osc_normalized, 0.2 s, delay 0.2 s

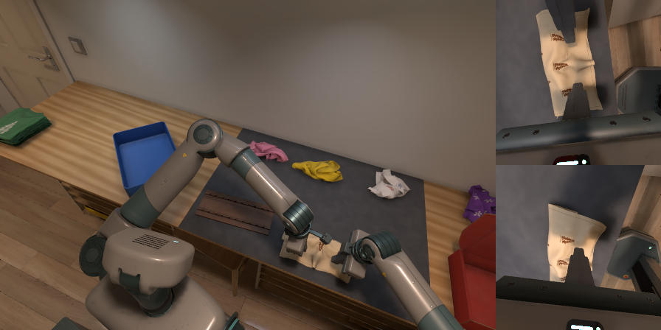R 479 -331 954, 17 23 -96, -97 -14 -21, 0. L 461 -219 951, 23 -17 -96, -97 -14 -20, 0. Base. Camera -1 -242 1820, 59 33 -74, 52 -85 3

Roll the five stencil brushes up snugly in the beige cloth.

[-0.003, 0.002, -0.054, 0.000, 0.000, 0.000, 1.00, 0.000, -0.004, -0.051, 0.000, 0.000, 0.000, 1.00, 0.000, 0.000, 0.000]
